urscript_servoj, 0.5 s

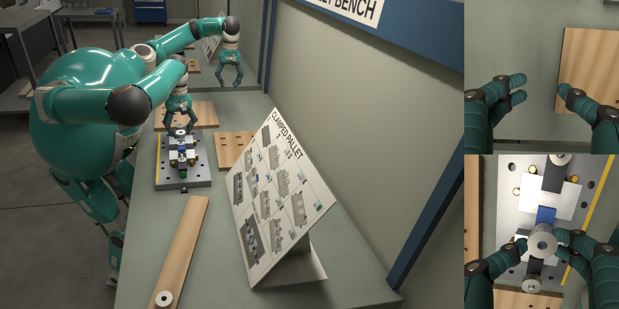R joints 120 48 -73 121 105 -88 -120, 353 -22 121, 0 1 -100, -76 -65 0, 27, tips 0 -23 145, 12 21 146, -12 21 146. L joints 92 96 -48 114 -71 102 -109, 418 345 176, -1 0 -100, -90 -44 1, 36, tips 0 28 146, 12 -26 146, -12 -26 147. Torso joints 416. Base. Camera 769 -869 663, -21 80 -56, 96 28 3
servoj([2.0958, 0.8335, -1.2756, 2.1136, 1.8332, -1.5346, -2.1012]) # right
rq_move(200) # right
set_thumb([0.000, -0.023, 0.145]) # right
set_index([0.012, 0.021, 0.146]) # right
set_middle([-0.012, 0.021, 0.146]) # right
servoj([1.6032, 1.6760, -0.8333, 1.9810, -1.2438, 1.7830, -1.9020]) # left
rq_move(182) # left
set_thumb([0.000, 0.028, 0.146]) # left
set_index([0.012, -0.026, 0.146]) # left
set_middle([-0.012, -0.026, 0.147]) # left
set_torso([0.416])
set_base([0.000, 0.000, 0.0000])

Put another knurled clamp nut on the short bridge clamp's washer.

servoj([2.0785, 0.8309, -1.2864, 2.1270, 1.8097, -1.5224, -2.0894]) # right
rq_move(230) # right
set_thumb([0.000, -0.012, 0.141]) # right
set_index([0.012, 0.011, 0.144]) # right
set_middle([-0.012, 0.012, 0.143]) # right
rq_move(181) # left
set_base([0.000, 0.000, -0.0001])
